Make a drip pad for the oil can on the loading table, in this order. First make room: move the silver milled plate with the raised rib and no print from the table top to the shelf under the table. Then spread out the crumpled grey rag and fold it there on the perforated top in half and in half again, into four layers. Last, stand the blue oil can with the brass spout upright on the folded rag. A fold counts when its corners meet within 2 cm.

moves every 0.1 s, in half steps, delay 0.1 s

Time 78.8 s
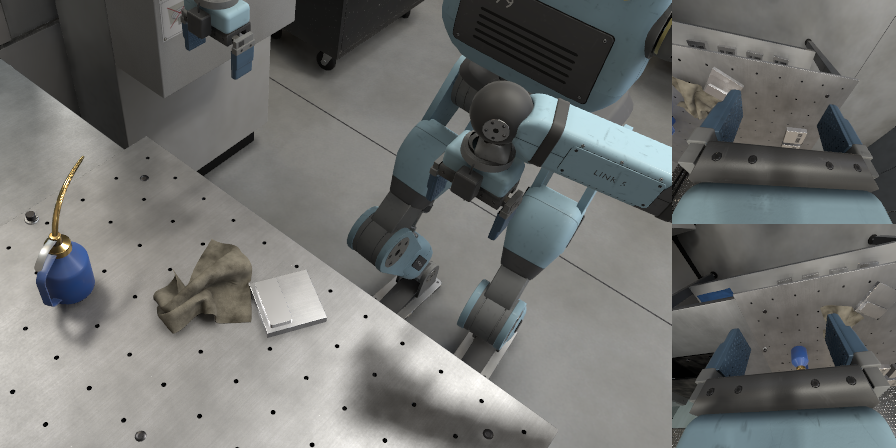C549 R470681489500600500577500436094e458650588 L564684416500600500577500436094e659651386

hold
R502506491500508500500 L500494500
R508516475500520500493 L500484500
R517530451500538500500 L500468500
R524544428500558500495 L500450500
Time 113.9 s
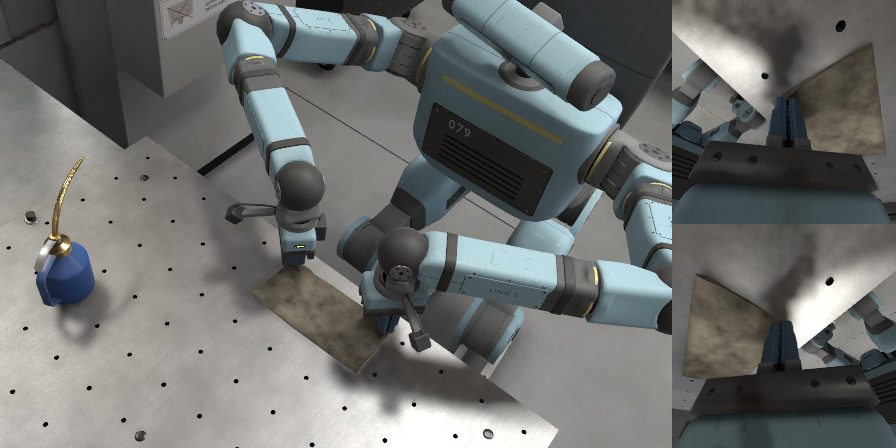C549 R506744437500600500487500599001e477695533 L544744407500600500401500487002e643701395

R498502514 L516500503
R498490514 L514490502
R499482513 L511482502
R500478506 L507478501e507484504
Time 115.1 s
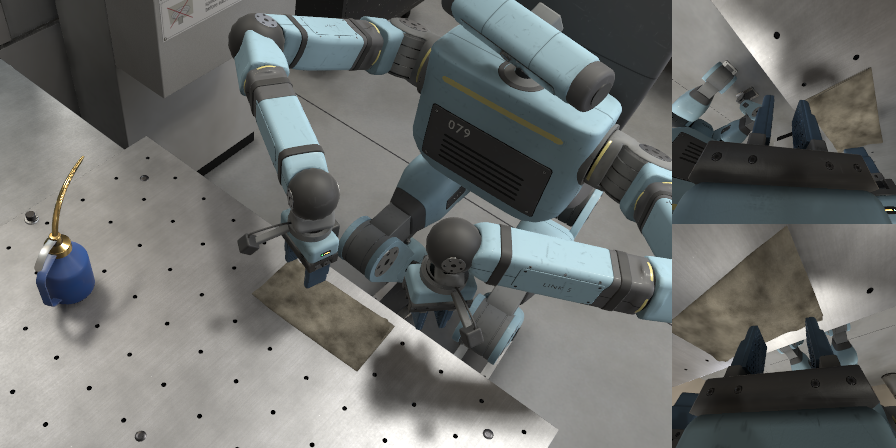C549 R511737425500600500441500581050e485695521 L561731401500600500401500486026e660696393

R528514450500464500500 L549476472e548500497
R524514467500482500500 L538484478e537500498
R516512482 L523490486
R507506493 L510494495
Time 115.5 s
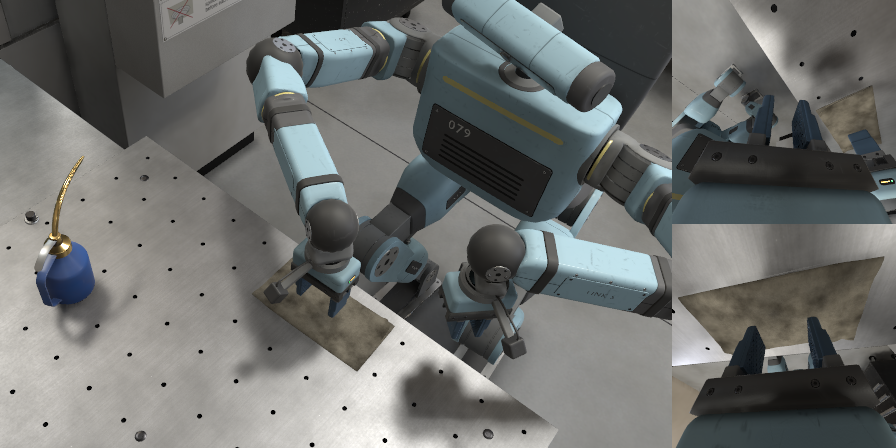C549 R518739413500600501421500561054e493699510 L572726394500600500401500486026e670696392

hold
hold
hold
R500500500500498500500
hold
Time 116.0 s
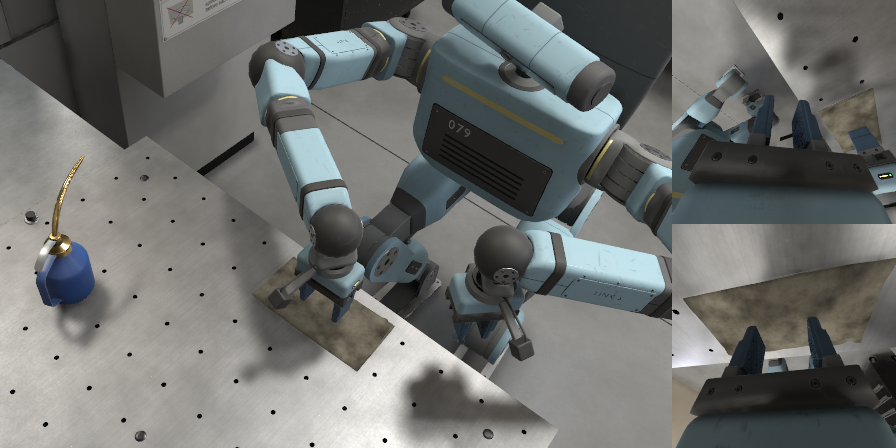C549 R519740412500600500421500561054e494699509 L573725394500600500401500486026e672695392

hold
hold
R500508503
R499516504
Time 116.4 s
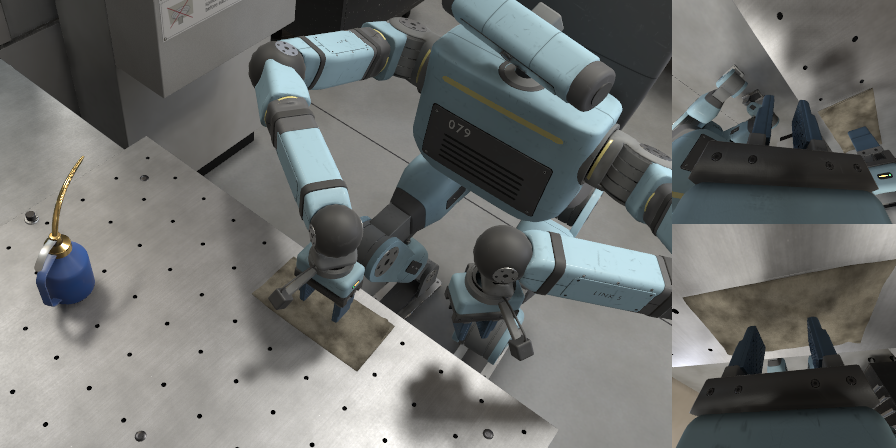C549 R519740412500600500420500560054e494699509 L573725394500600500401500486026e671695392

R497524503
R497528503
R499522501
R500512500500498500500
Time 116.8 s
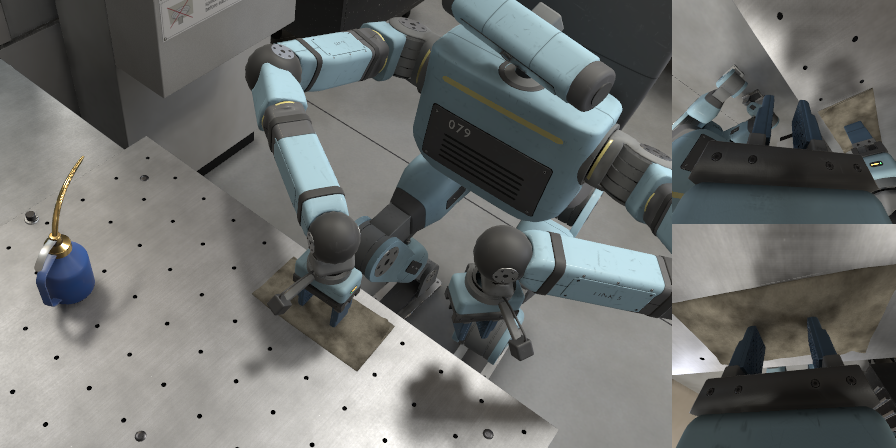C549 R518746413500600500420500560054e492701510 L573725394500600500401500486026e671695392

R501504501500486500500 L500500500
R501502501500472500500
R501502501500458500500
R500502503500446500500
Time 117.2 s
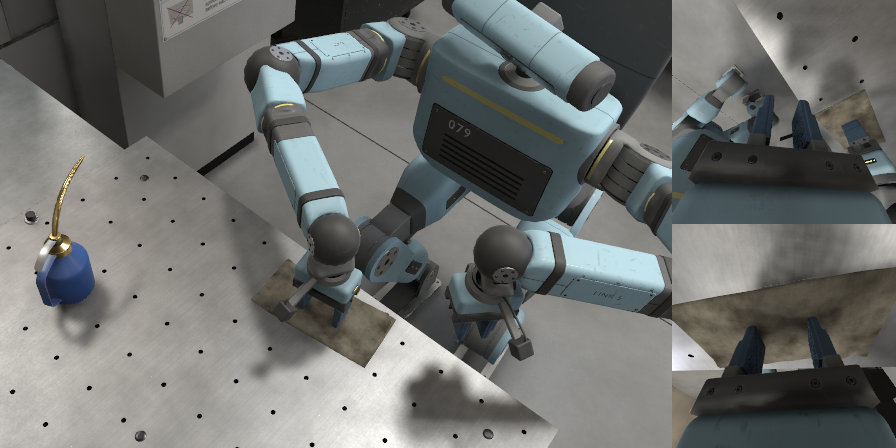C549 R519746413500600500412500547054e492703510 L573725394500600500401500486026e671695392

R500502503500440500500
R501502501500438500500
R501502501500440500500
R501502501500440500500
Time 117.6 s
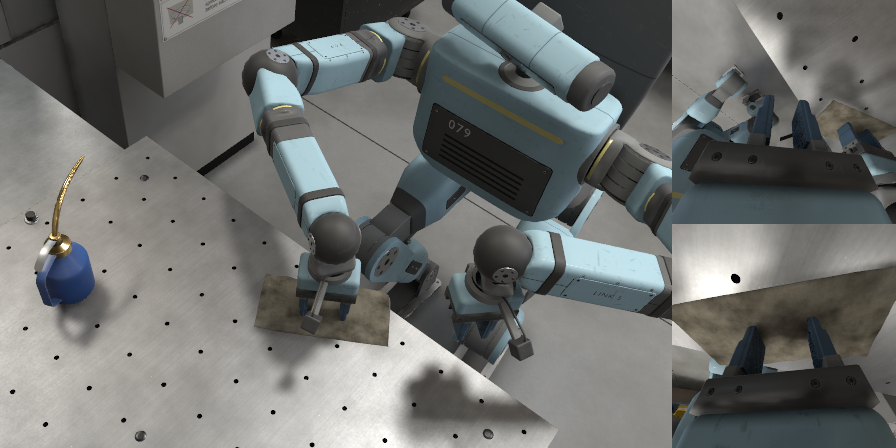C549 R519746414500600500400500503054e491704510 L573725394500600500401500486026e671695392

R500502503500440500500
R501502501500442500500
R501502501500452500500
R501500501500466500500
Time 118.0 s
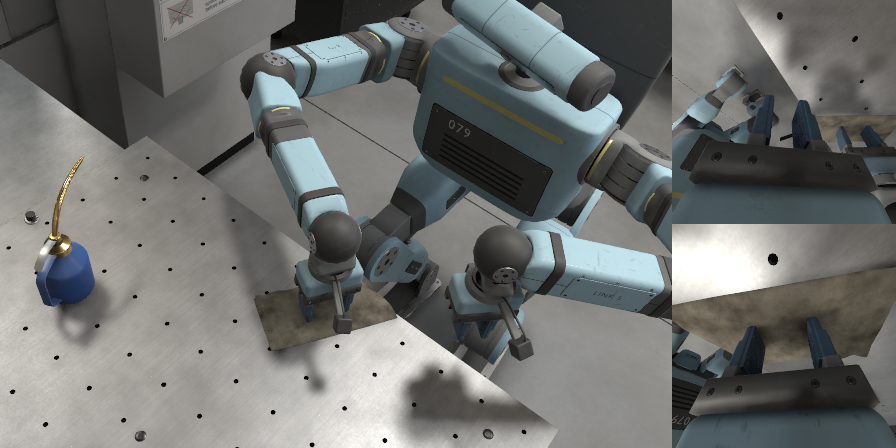C549 R519746414500600500409500460054e490706510 L573725394500600500401500486026e671695392

R501488501500482500500
R504474501499494504504
R516466509490500518500
R531468519482500532511
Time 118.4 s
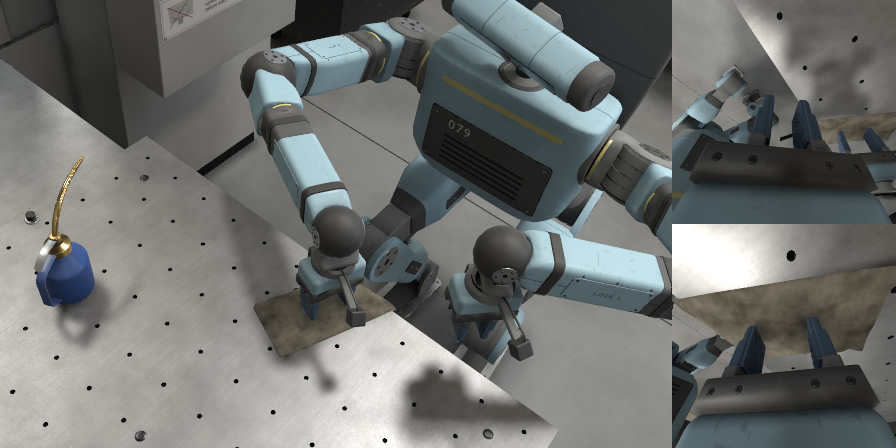C549 R520743415497600498414496449054e490705510 L573725394500600500401500486026e671695392

R544476526474500544500
R551482529468502554507
R556486533467502559500e535422512
R557488532467500559500
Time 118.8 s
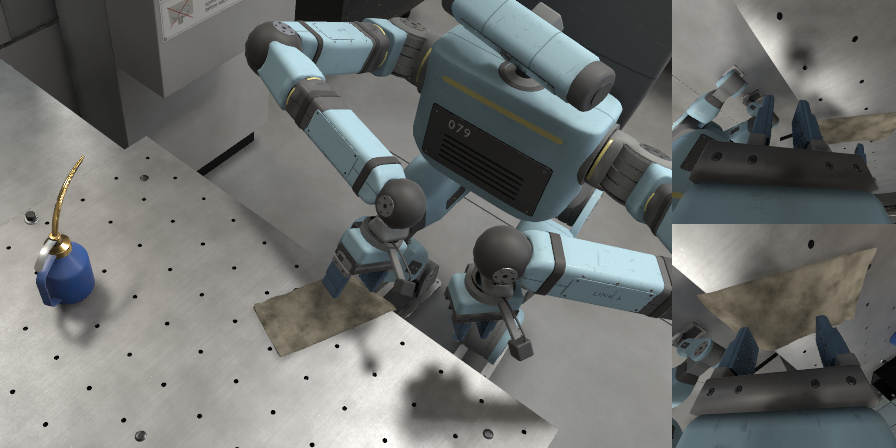C549 R530738421462590477423455455072e492693515 L573725394500600500401500486026e671695392

R551504527467500559500 L500500500
R541522523468500554500
R529530518474500544500
R519526512482500532503
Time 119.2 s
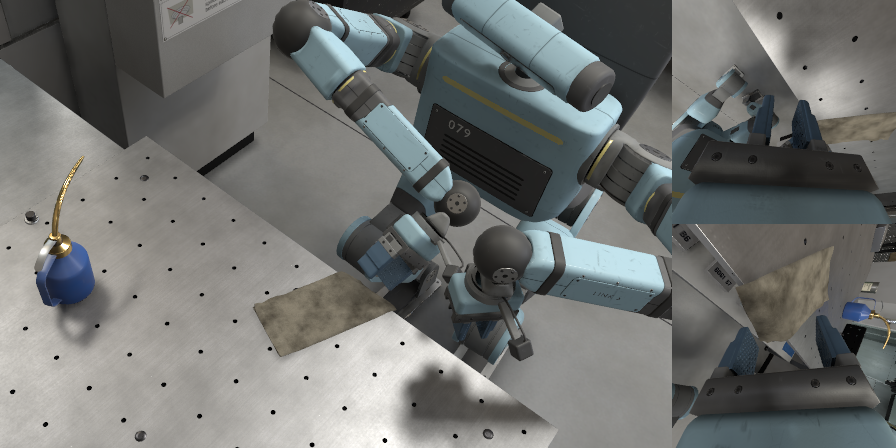C549 R540740427430557458451418471072e504680512 L573725394500600500401500486026e671696392

R509514505491500516500
hold
R500502500
hold
hold
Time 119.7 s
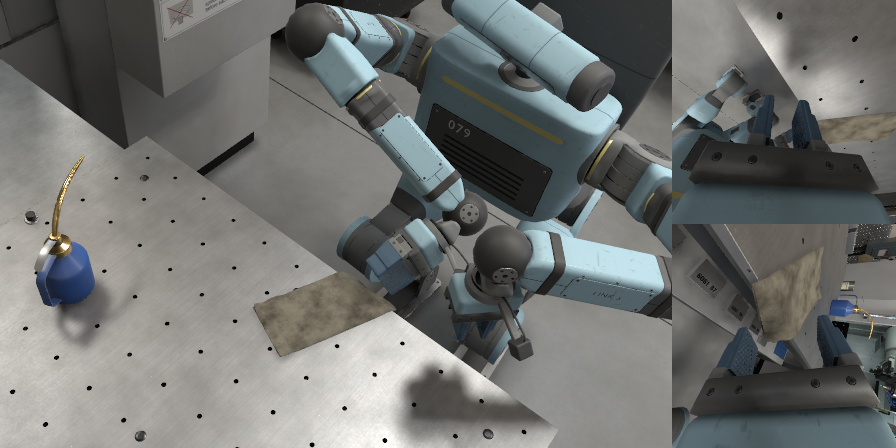C549 R542743428424547455460412476075e509678509 L573725394500600500401500486026e671696392

hold
R491506495
R478512489500502500500
R466518484
R460522478500502500500
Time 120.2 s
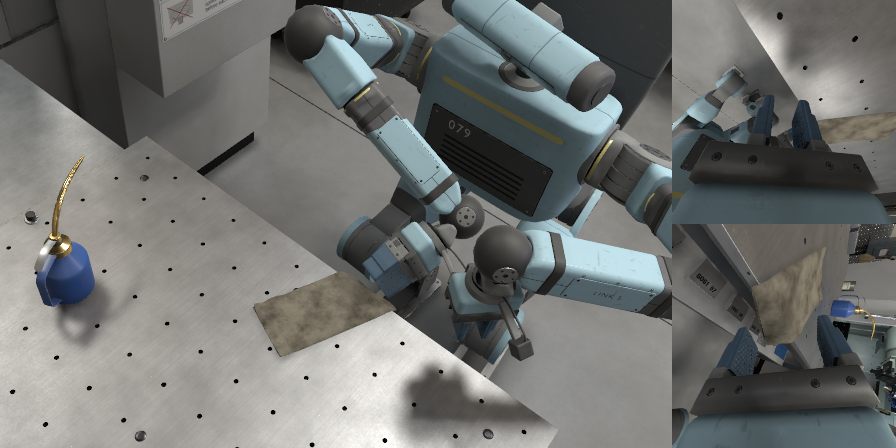C549 R540744427424547455459412477075e508680508 L573725394500600500401500486026e671696392

R466520481
R477514487500502500485
R496502499
R512492508500500500470
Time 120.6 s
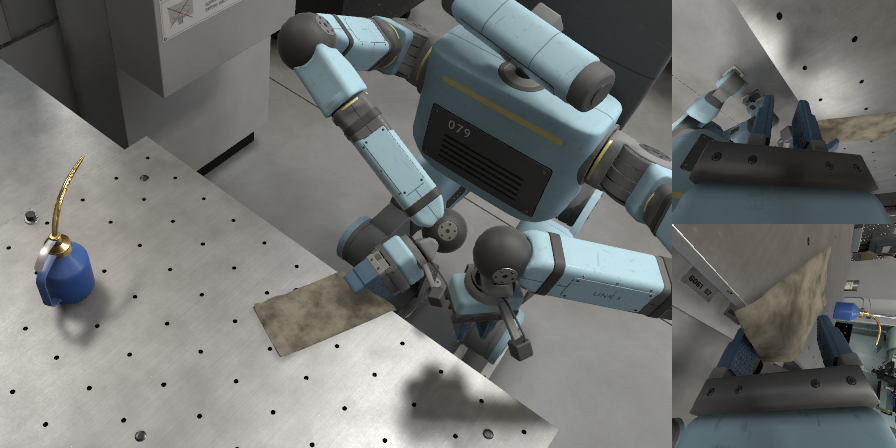C549 R533748423423547457459412477075e506683508 L573725394500600500401500486026e671696392

R519486512
R519486512500500500493
R515488508
R509492502500500500462
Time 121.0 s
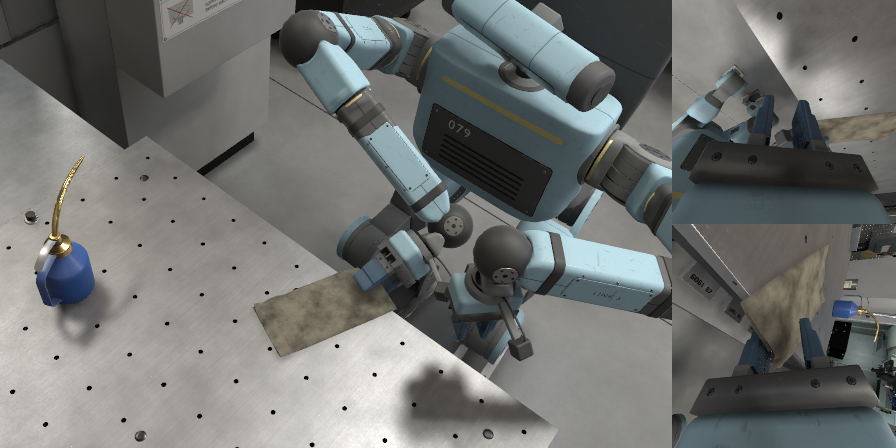C549 R536746425423547457459412477038e507681508 L573725394500600500401500486026e671696392

R504496501
hold
hold
hold
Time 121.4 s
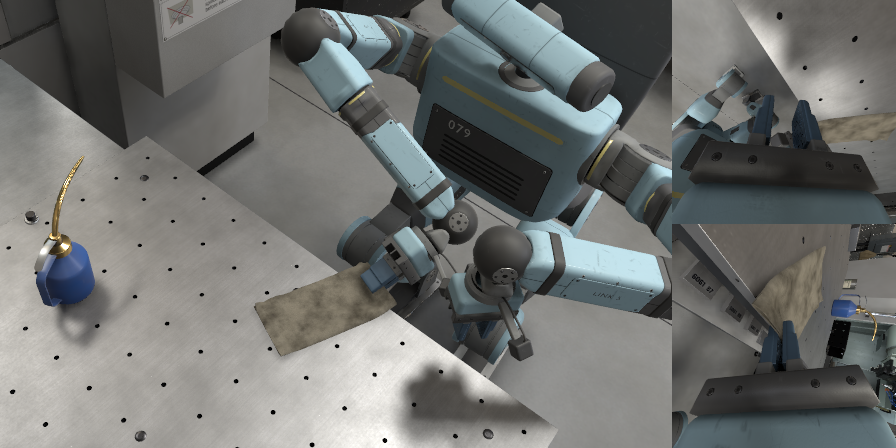C549 R538745425423547457459412477003e508681508 L573725394500600500401500486026e671696392

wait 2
R499492499505500491500
R494482498512500481500
R488472495519500466500
R482464490526500453500
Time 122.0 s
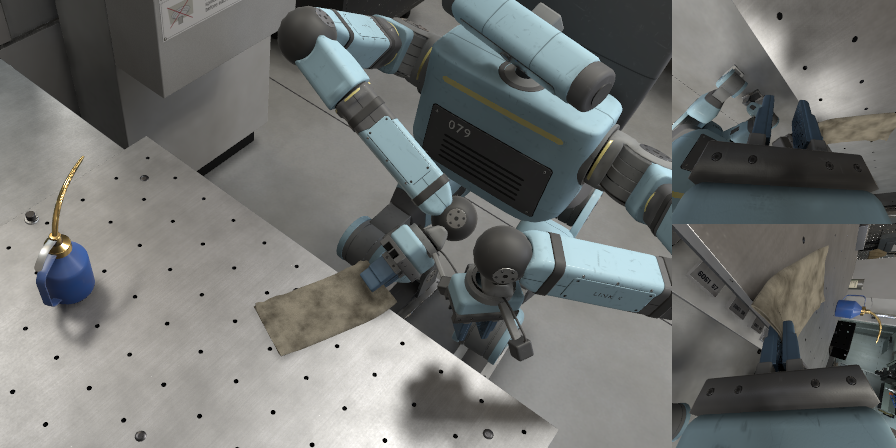C549 R537743425427554459453416473003e505681510 L573725394500600500401500486026e671696392

R474458485529500446500
R465458482530500441500
R458464478530500441500
R452472473532500443500
